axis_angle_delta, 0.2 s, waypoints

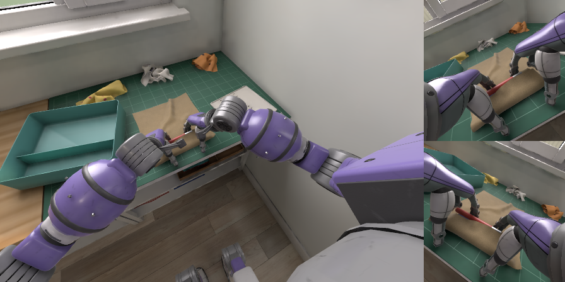R 478 -103 17, -4 20 -98, 98 21 1, 91, tips 15 -6 125, 23 100 126, 6 100 126, -10 40 66. L 467 -8 17, 1 -21 -98, -100 -4 0, 90, tips 15 6 125, 24 -99 126, 6 -100 125, -10 -40 66. Base. Head -23 56. Camera 152 -28 499, 51 -22 -83, -40 -92 0

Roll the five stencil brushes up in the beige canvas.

right position: -0.6 -0.1 0.0; rotation: 0.96 0.29 0.00 0.5; gripper: 9.2; thumb: -0.1 0.0 0.0; index: 0.0 0.0 0.0; middle: 0.0 0.0 0.0; ring: 0.0 0.0 0.0
left position: -0.6 -0.1 0.0; gripper: 9.0; thumb: 0.0 -0.1 0.0; index: 0.0 0.1 0.0; middle: 0.0 0.1 0.0; ring: 0.0 0.0 0.0
base: 0.1 0.0 0.0
